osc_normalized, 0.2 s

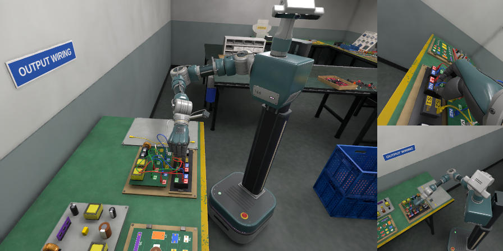R 558 -8 872, 14 30 -94, 71 64 31, 0, tips 12 36 124, 16 56 125, 7 45 63, -10 42 56, -22 42 51. Base. Camera 942 457 1425, -55 -64 -54, -78 62 5

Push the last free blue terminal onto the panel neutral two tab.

[-0.004, 0.000, -0.013, 0.000, 0.000, 0.000, 1.00, 0.000, 0.000, 0.000, 0.000, 0.000, 0.000, 0.000, 0.000, 0.000, 0.000, 0.000, 0.000, 0.000, 0.000, 0.000, 0.000, 0.000, 0.000]
